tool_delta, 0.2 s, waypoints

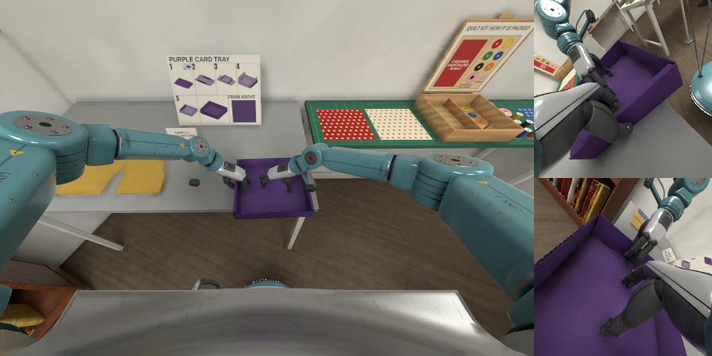R 37 584 364, -1 100 1, -98 -2 22, 85, tips 15 -3 125, 21 97 126, 4 97 125. L -112 578 359, -2 100 0, -100 -2 -4, 10, tips 14 -38 122, 20 -62 125, 4 -63 125. Base. Head 0 55. Camera 601, 0 82 57, 100 0 0

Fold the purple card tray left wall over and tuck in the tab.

R502495512500501500501t499499499i500499500m500499500 L499501500500500500490t503477490i500519493m500511496 B500500500
